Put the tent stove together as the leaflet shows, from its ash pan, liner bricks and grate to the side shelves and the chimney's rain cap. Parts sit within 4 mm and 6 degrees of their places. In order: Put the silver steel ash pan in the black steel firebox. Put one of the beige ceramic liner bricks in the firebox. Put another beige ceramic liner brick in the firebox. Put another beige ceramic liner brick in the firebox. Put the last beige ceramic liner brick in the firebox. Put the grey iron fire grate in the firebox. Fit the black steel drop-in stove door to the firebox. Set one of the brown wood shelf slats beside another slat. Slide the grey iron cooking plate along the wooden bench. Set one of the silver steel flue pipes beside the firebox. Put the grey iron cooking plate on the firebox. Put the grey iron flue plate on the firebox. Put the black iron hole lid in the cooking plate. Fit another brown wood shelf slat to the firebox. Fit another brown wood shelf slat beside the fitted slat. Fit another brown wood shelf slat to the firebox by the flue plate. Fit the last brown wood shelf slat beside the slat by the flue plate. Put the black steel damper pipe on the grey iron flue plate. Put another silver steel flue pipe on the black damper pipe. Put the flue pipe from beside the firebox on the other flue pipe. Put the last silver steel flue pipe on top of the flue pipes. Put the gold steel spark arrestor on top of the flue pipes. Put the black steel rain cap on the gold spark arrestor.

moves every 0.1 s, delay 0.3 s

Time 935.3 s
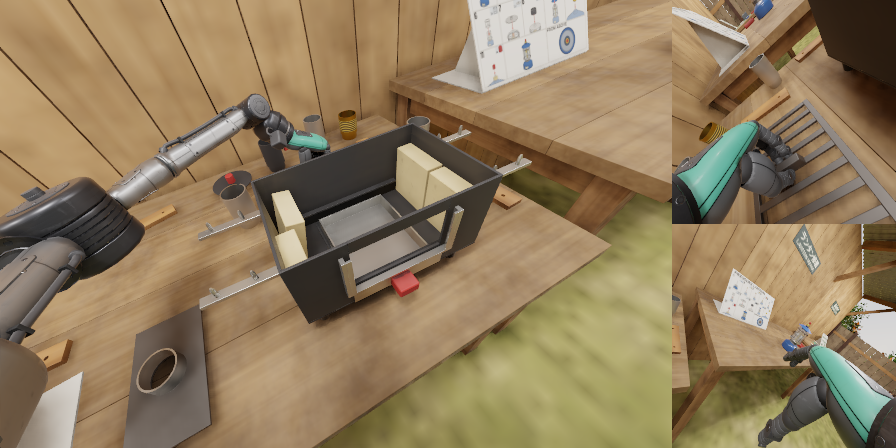C546 R625518263514588545528453584096t516487623i524606624m506606626r490540566l479539559e587505143 L472593383500600500410500456006t514467624i524446626m502446626r490460564l479461558e413541300 E520523

Lt504464482r500500497l500500498
Ll502502501
Ll502502501
hold
hold
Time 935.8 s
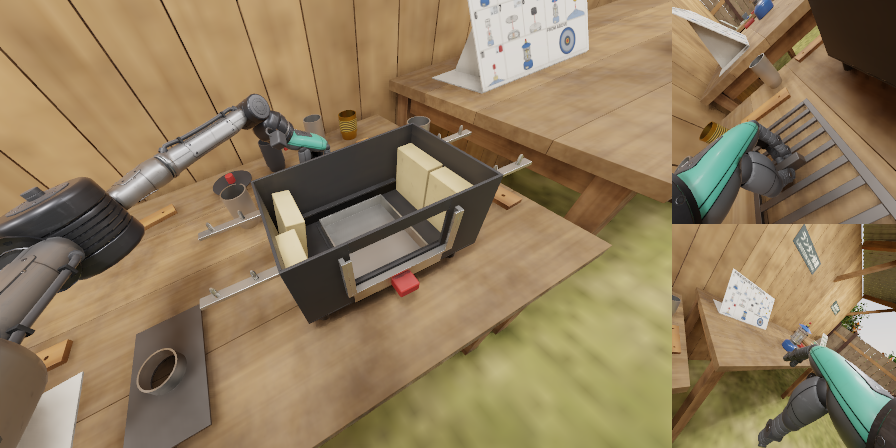C546 R625518263514588545528453584096t516487623i524606624m506606626r490540566l479539559e587505143 L472593383500600500410500456006t515466624i523445625m506445626r490460560l479461554e413541300 E520523

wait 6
L500496500
L500492500
L500484500
L500475499
L501467499
L501464498
L500473499
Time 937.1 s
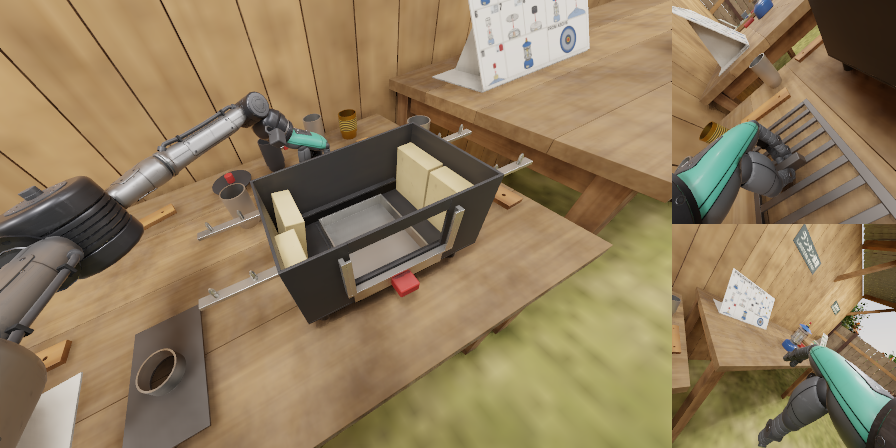C546 R625517263514589544528453584096t516487623i524606624m506606626r490540566l479539559e587505143 L472591382500600499410500456006t515466624i523445626m506445626r491460559l480463555e413541299 E520523

hold
hold
hold
hold
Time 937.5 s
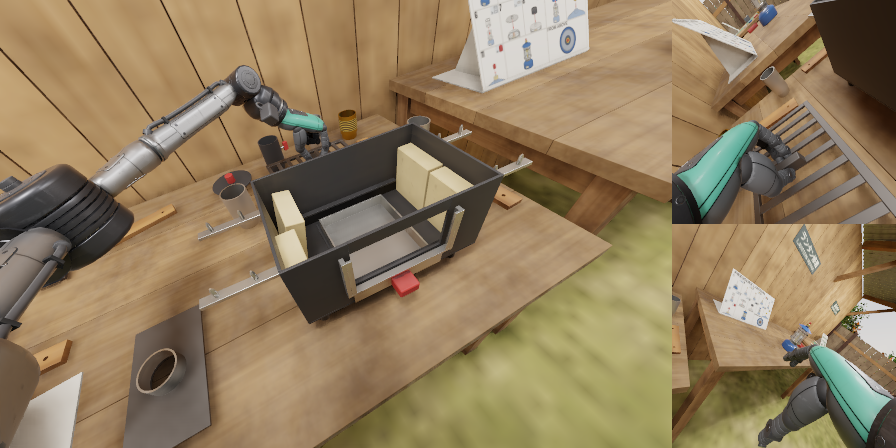C546 R625517263514588545528453584096t516487623i524606624m506606626r490540566l479539559e587505143 L472580383500600500410500456006t516466624i523445626m506446626r491460559l480463555e412537300 E520523

hold
L501494499
hold
hold
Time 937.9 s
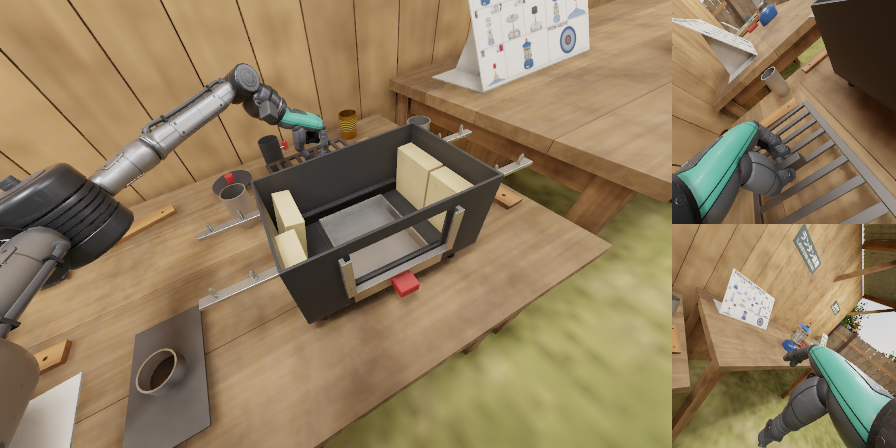C546 R625517263514588544528453584096t516487623i524606624m506606626r490540566l479539559e587505143 L472580383500600500410500456006t516466624i523445626m506446626r491460559l480463555e412537300 E520523

L500495498
hold
hold
L500483499500501500500
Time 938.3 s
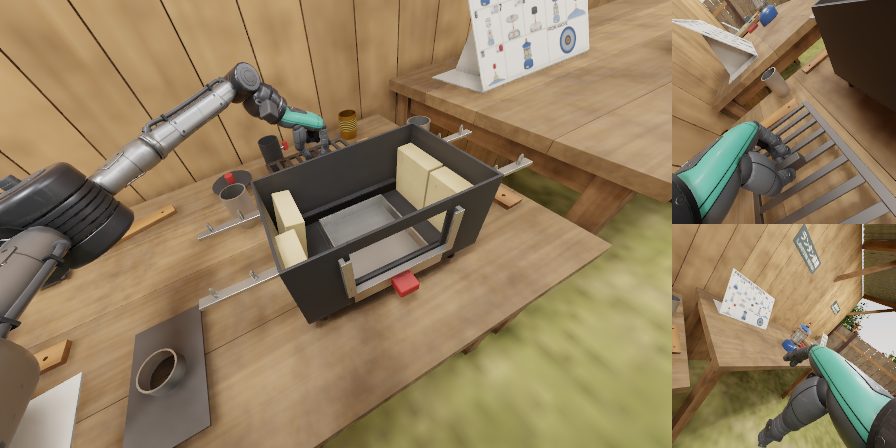C546 R625518263514588544528453584096t516487623i524606624m506606626r490540566l479539559e587505143 L472580383500600500410500456006t516466624i523445626m506446626r491460559l480463555e412537300 E520523

L500469499
L500455499e502482501
L500450497501501500500e503479502
L501446496e504478501
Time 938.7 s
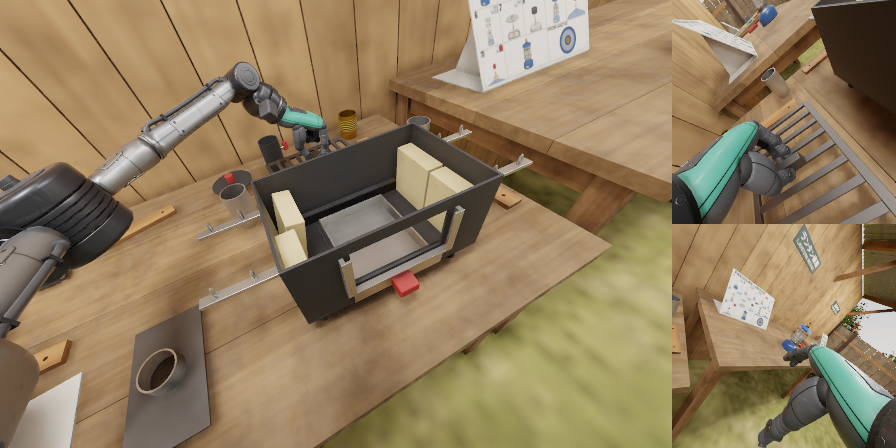C546 R625518263514588544528453584096t516487623i524606624m506606626r490540566l479539559e587505143 L472579382500600500410500456006t516466624i523445626m506446626r491460559l480463555e412536300 E520523

L503445494e505478500
L505447488e502480499
L507449481500501500500e498482497
L510454472501501500500e491486495
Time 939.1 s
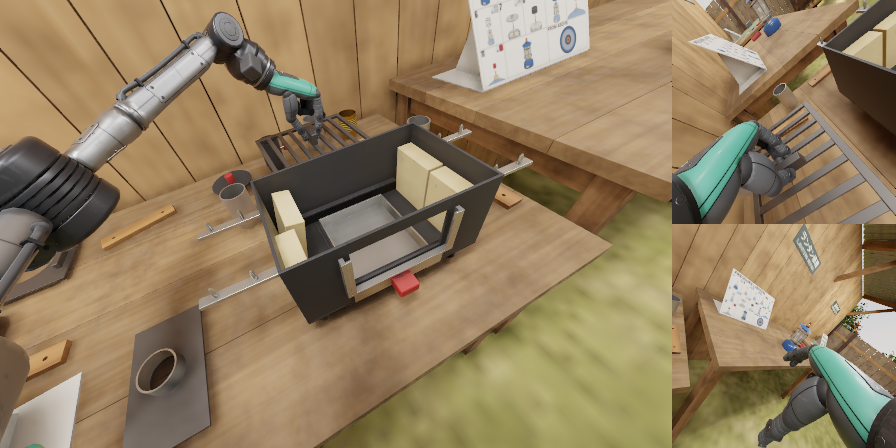C546 R625517263514588545528453584096t516487623i524606624m506606626r490540566l479539559e587505143 L472560382501600501410501457006t516466624i523445626m506446626r491460559l480463555e413529300 E520523

L514460465501501500500e486490491
L517471458501502500500e483494491
L519478455e482496490
L519485452500502500500e484498491
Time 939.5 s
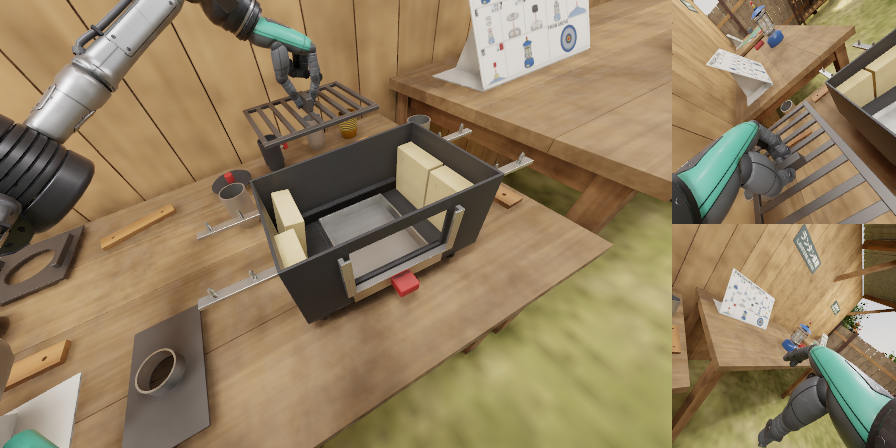C547 R625517263514588544528453584096t516487623i524606624m506606626r490540566l479539559e587505143 L475541376501600502409501458006t516466624i523445626m506446626r491460559l480463555e412522299 E520523

L520487452e486497491
L520489451500501499500
L520492451500501499500
L520495452501502500500
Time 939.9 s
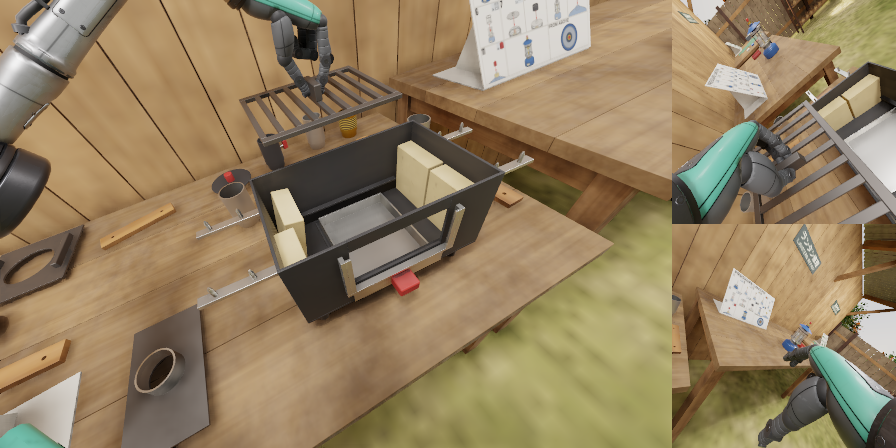C547 R625517263514588544528453584096t516487623i524606624m506606626r490540566l479539559e587505143 L483533358501600503408502460006t516466624i523445626m506446626r491460559l480463555e405520296 E520523

L520499453501502500500
L518508457
L515517463500501499500e491504495
L509523476e491505495
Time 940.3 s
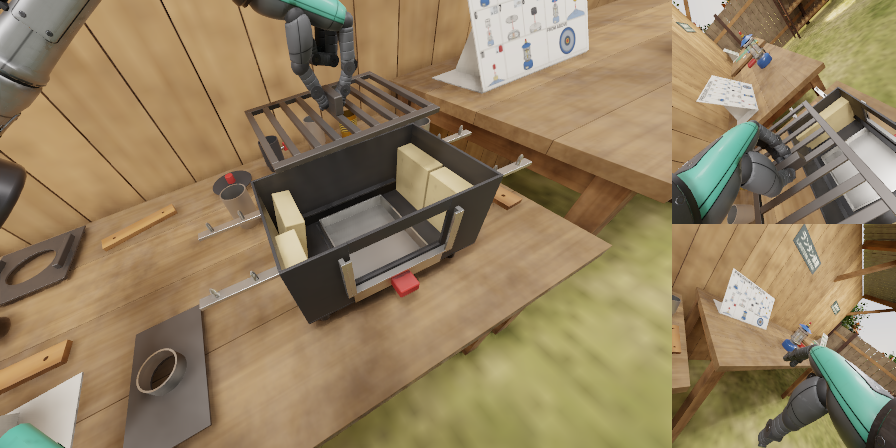C546 R625518263514588544528453584096t516487623i524606624m506606626r490540566l479539559e587505143 L491531339501600505408503462006t516466624i523445626m506446626r491460559l480463555e401520293 E520523

L505523487
L501514495
L500503498500501500500
hold
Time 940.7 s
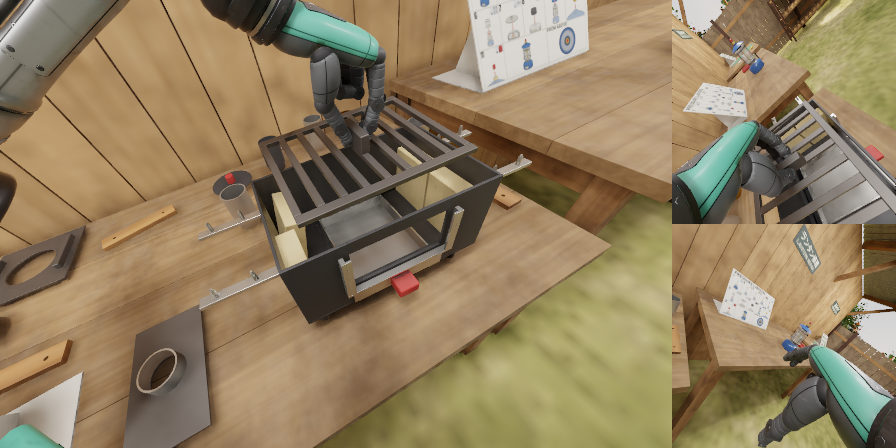C546 R625518263514588544528453584096t516487623i524606624m506606626r490540566l479539559e587505143 L497538324502600506407504463006t516466624i523445626m506446626r491460559l480463555e398521292 E520523

hold
hold
L500499499
L500501499
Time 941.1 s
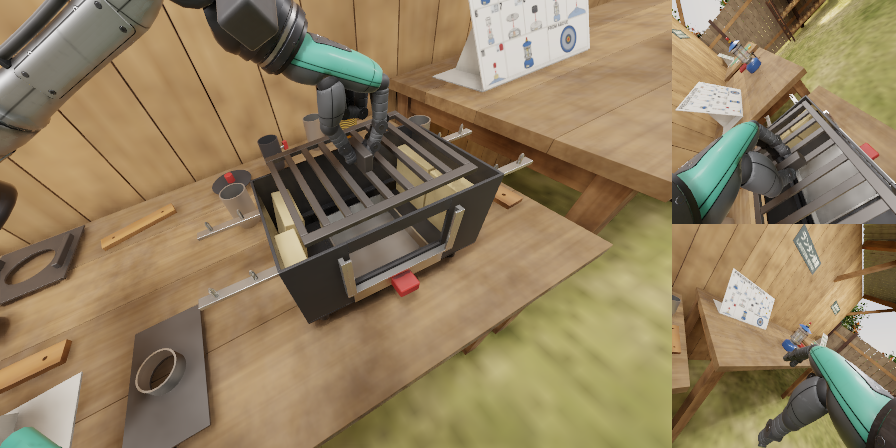C546 R625517263514588545528453584096t516487623i524606624m506606626r490540566l479539559e587505143 L497543323502600506407504464006t516466624i523445626m506446626r491460559l480463555e397523291 E520523

L500502499
L500502500501500500500
L500502500501501500500
L501502498
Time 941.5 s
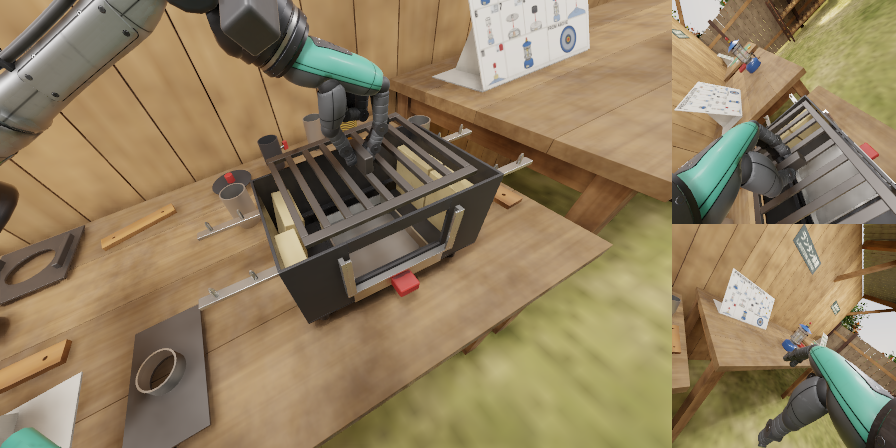C546 R625517263514588544528453584096t516487623i524606624m506606626r490540566l479539559e587505143 L498544323502600506407504464006t516466624i523445626m506446626r491460559l480463555e397523291 E520523

L501500496
L502499495
L501499498499500498500
L501501500497500497500
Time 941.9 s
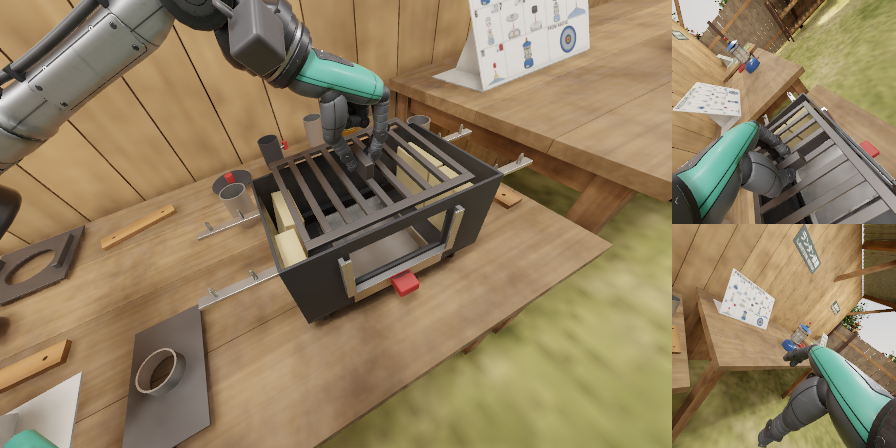C546 R625517263514588544528453584096t516487623i524606624m506606626r490540566l479539559e587505143 L498546323502600507407504465006t516466624i523445626m506446626r491460559l480463555e396524291 E520523

L500502502496500497500
L502501501498500497500
L503500501
L504499501500500498500
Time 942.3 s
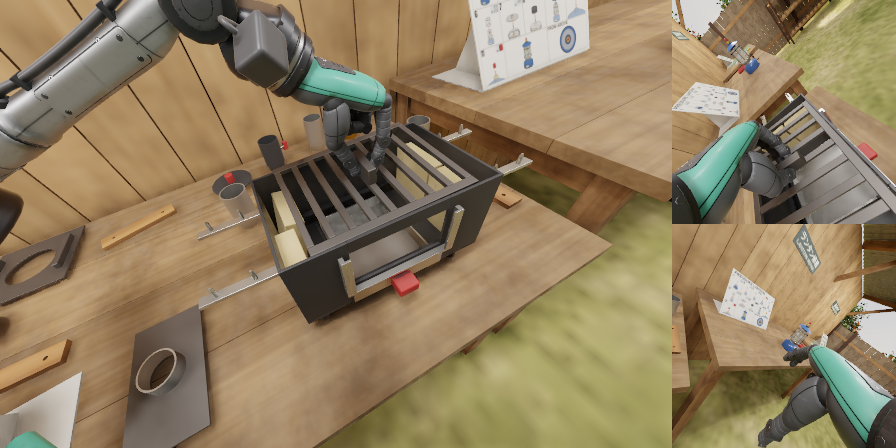C546 R625517263514588545528453584096t516487623i524606624m506606626r490540566l479539559e587505143 L498548323504600505407506465006t516466624i523445626m506446626r491460559l480463555e396525291 E520523

L504499501500500498500
L503500501500500498500
L503500501500500498500
L503500501500500498500
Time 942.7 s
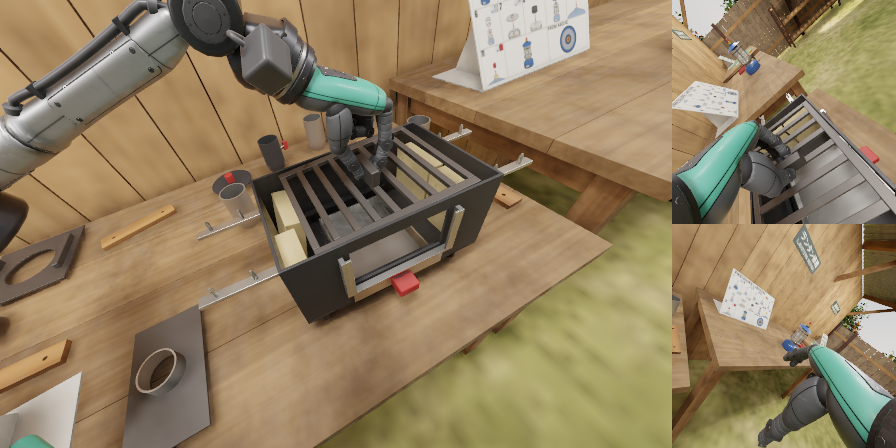C546 R625517263514588545528453584096t516487623i524606624m506606626r490540566l479539559e587505143 L500549323507600503407508464006t516466624i523445626m506446626r491460559l480463555e396526291 E520523

L504500501
L503500501501500499500
L502501501
L500501500500500499500
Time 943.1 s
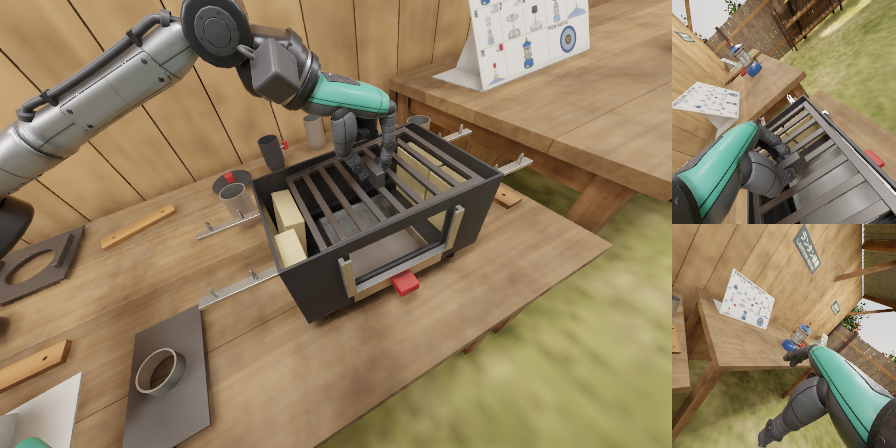C546 R625517263514588544528453584096t516487623i524606624m506606626r490540566l479539559e587505143 L501551324510599503407510464006t516466624i523445626m506446626r491460559l480463555e396527291 E520523

L499502499
L499502499
L500502499
L499501498
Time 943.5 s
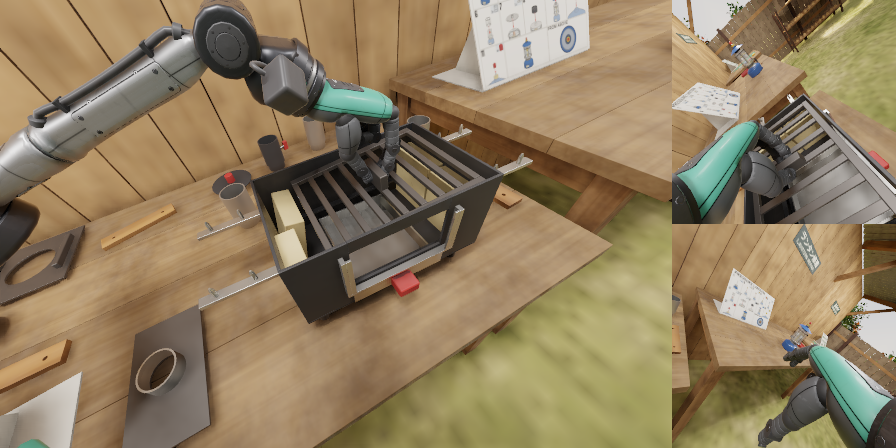C546 R625517263514588544528453584096t516487623i524606624m506606626r490540566l479539559e587505143 L502553325511599503407512465006t516466624i523445626m506446626r491460559l480463555e396528291 E520523

L497499497
L495497497
L494496497
L494496497
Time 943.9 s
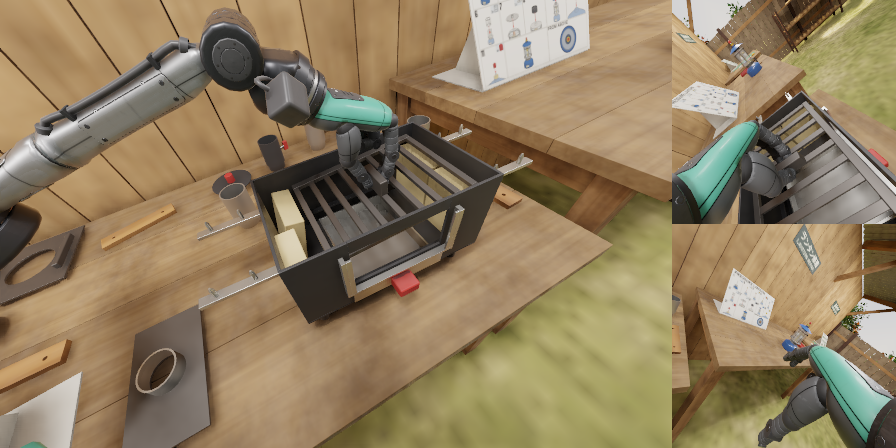C546 R625517263514588544528453584096t516487623i524606624m506606626r490540566l479539559e587505143 L502555325511599503407512465006t516466624i523445626m506446626r491460559l480463555e396529291 E520523

L494496496
L494496496
L494496496
L494496497
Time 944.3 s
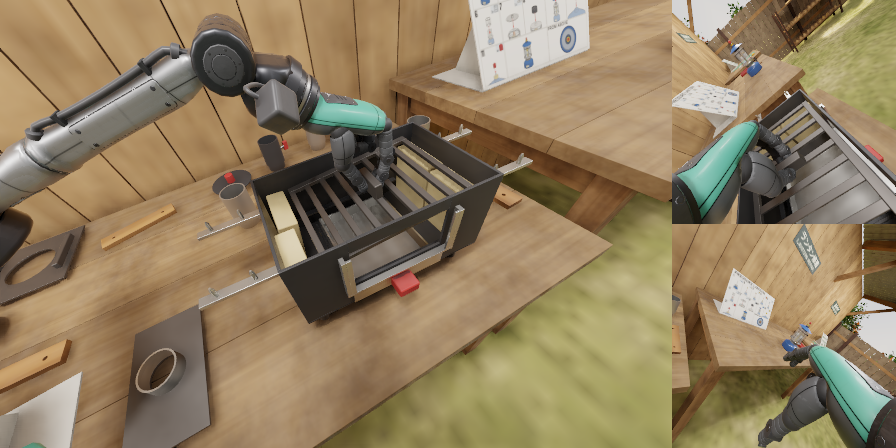C546 R625517263514588544528453584096t516487623i524606624m506606626r490540566l479539559e587505143 L500556324512599503407512465006t516466624i523445626m506446626r491460559l480463555e394529289 E520523

L495497498500500501500
L498499499499500502500
L500501499499500503500
L502502499498500504500
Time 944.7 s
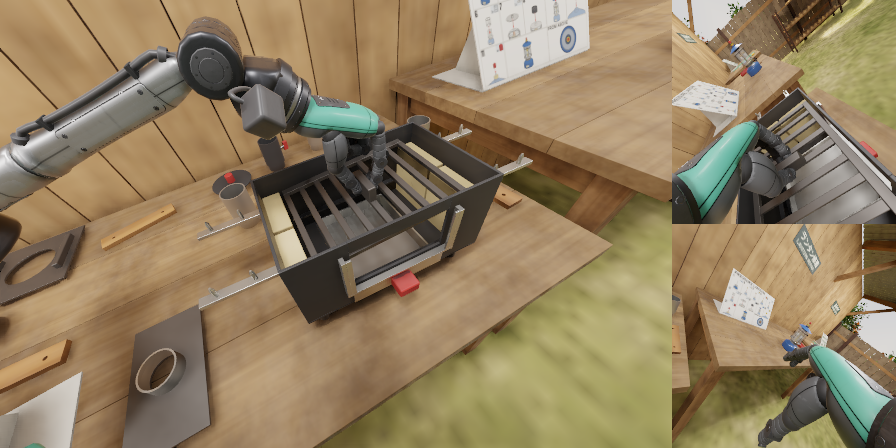C546 R625517263514588544528453584096t516487623i524606624m506606626r490540566l479539559e587505143 L498556323512599503407512465006t516466624i523445626m506446626r491460559l480463555e392529287 E520523

L501501500e505496504
Le501497501
hold
hold
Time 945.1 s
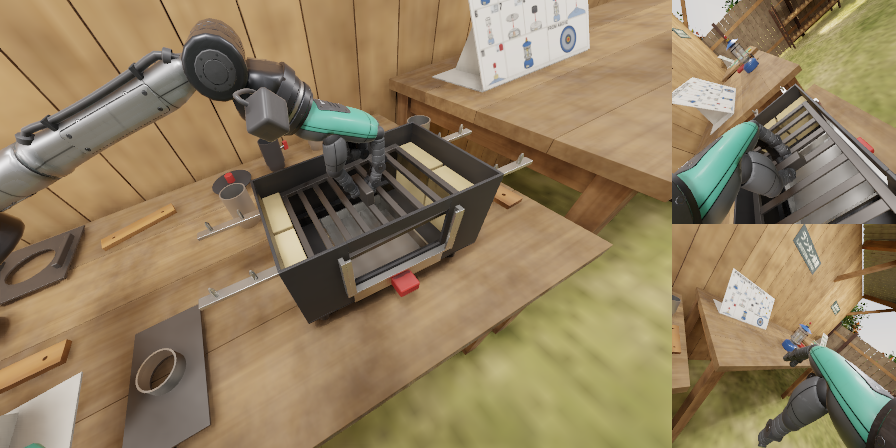C546 R625517263514588544528453584096t516487623i524606624m506606626r490540566l479539559e587505143 L498557323508600501407508464006t516466624i523445626m506446626r491460559l480463555e393529288 E520523

L500496499500500501500
L500496499
hold
L500500499
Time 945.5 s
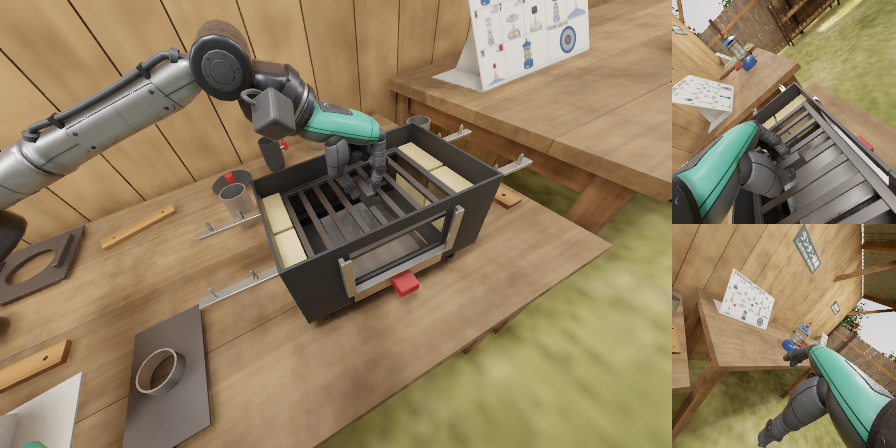C546 R625517263514588545528453584096t516487623i524606624m506606626r490540566l479539559e587505143 L498558323507600501407507464006t516466624i523445626m506446626r491460559l480463555e393529289 E520523

L500510500499500499500
L500519500
L500523500
L500520499
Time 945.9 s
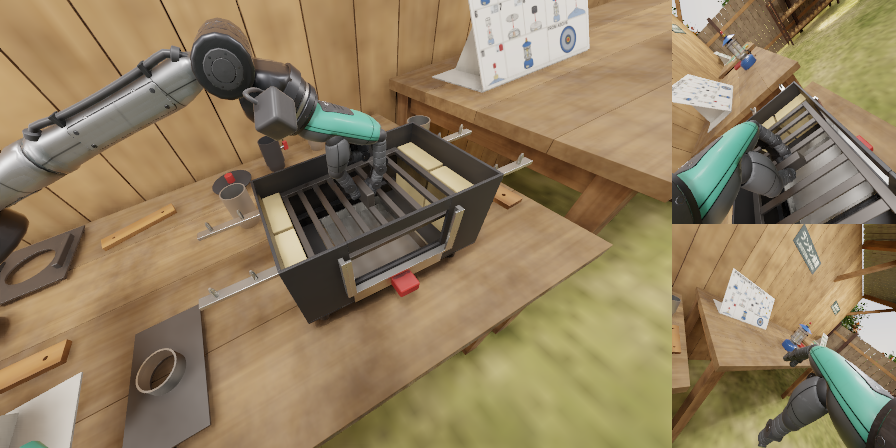C546 R625517263514588544528453584096t516487623i524606624m506606626r490540566l479539559e587505143 L498558323506600501407506464006t516466624i523445626m506446626r491460559l480463555e393529289 E520523

L499515499
L499509499
L500504500
hold
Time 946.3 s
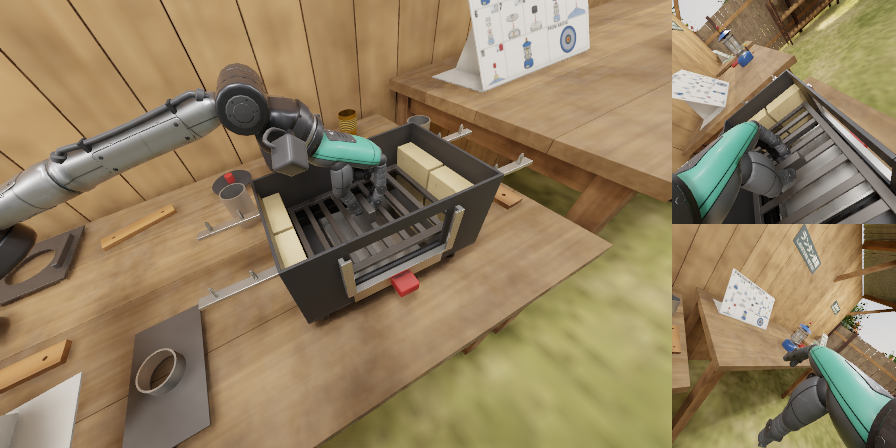C546 R625517263514588544528453584096t516487623i524606624m506606626r490540566l479539559e587505143 L498568323507600500407506464006t516466624i523445626m506446626r491460559l480463555e393532288 E520523

L500498499
hold
hold
hold
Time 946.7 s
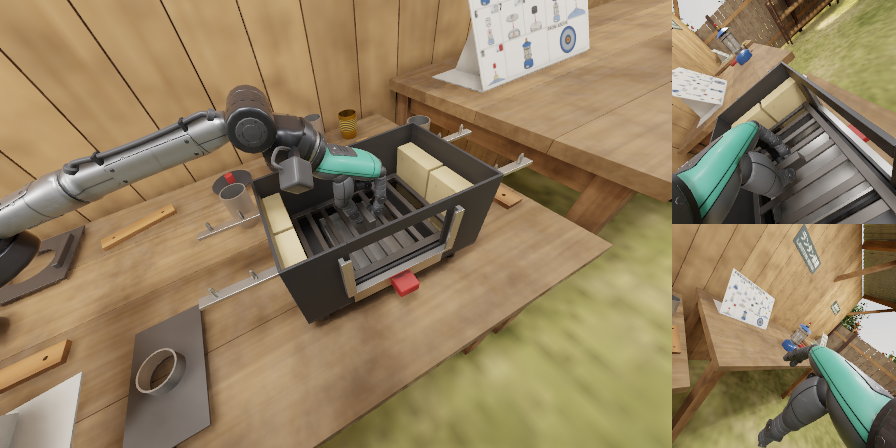C546 R625517263514588545528453584096t516487623i524606624m506606626r490540566l479539559e587505143 L498572323507600500407506464006t516466624i523445626m506446626r491460559l480463555e392533288 E520523

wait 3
L499496500
hold
hold
L500499499t502470487i497516493m499516491l500500501
Lt501488496i499506498m500506497l500500501
Lt500501500i500499500m501500500l501500500
Li500499500m501499500l501500500
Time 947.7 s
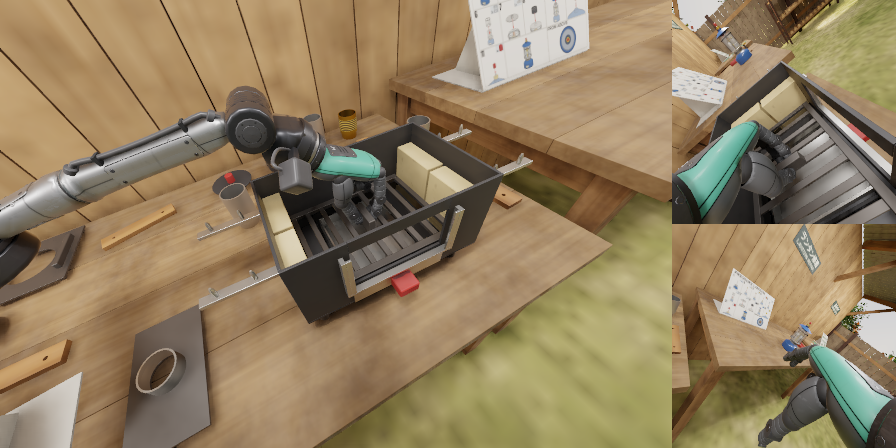C546 R625517263514588545528453584096t516487623i524606624m506606626r490540566l479539559e587505143 L498573323507600500407506464006t516466624i523445626m506446626r491460559l480463555e392533288 E520523

Lt500501500i500498500m500498500
Lt500501499m500498499
Lt500504499i500494499m500494499r500500501
Lt500509500i500490500m500489500r500500502l499499502
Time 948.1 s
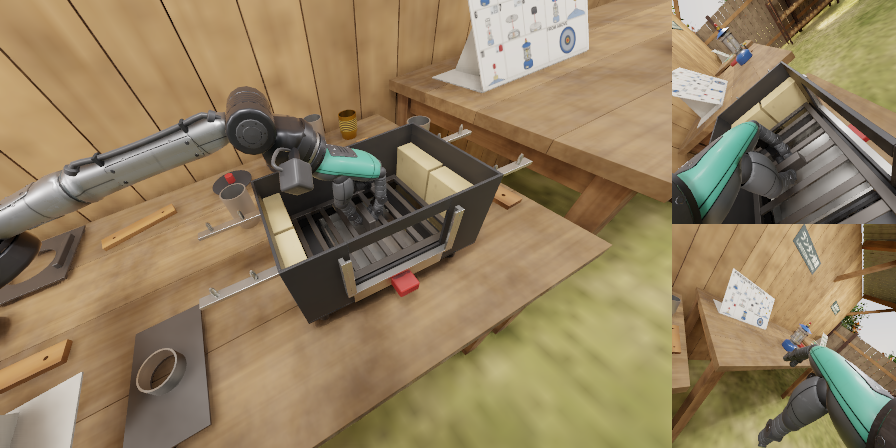C546 R625518263514588545528453584096t516487623i524606624m506606626r490540566l479539559e587505143 L498572323507600500407506464010t516469624i523443626m506444626r491460559l480463555e392534288 E520523

Lt499512501i500485500m500485500
Lt499508501i500489500r500500502l500499502
Lt500503500r500500502l500499502
hold
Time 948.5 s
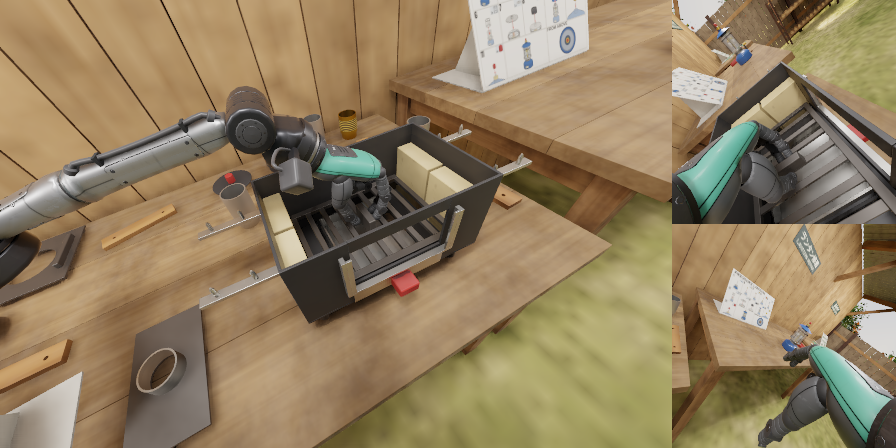C546 R625518263514588545528453584096t516487623i524606624m506606626r490540566l479539559e587505143 L498572323507600500407506464025t516475624i523435626m506435626r491460561l479462556e392534288 E520523

Lr499500502
Lr499500502l500500501
Lr500500502
Lr500500502
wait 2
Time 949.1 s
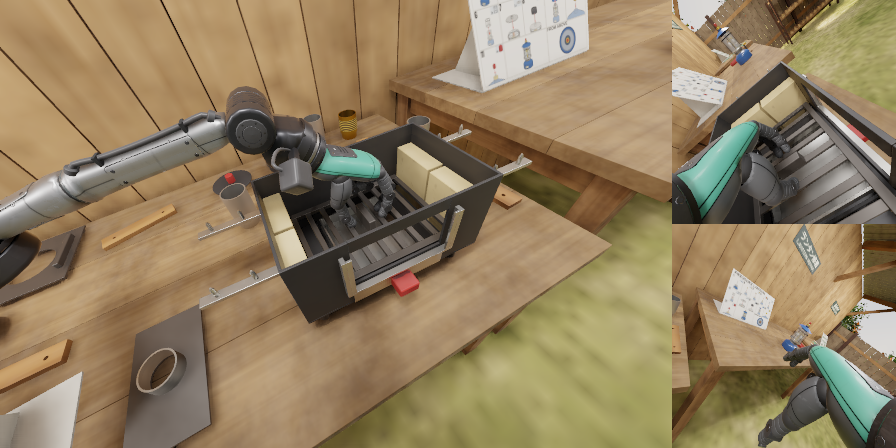C546 R625517263514588545528453584096t516487623i524606624m506606626r490540566l479539559e587505143 L498572323507600500407506464038t515479624i523427625m506427625r490460565l478461559e392534288 E520523

hold
L500499500
L500498500
L500495500
L500490500e500494500
L500480499e501491501
L500471499e502489502
L500462499
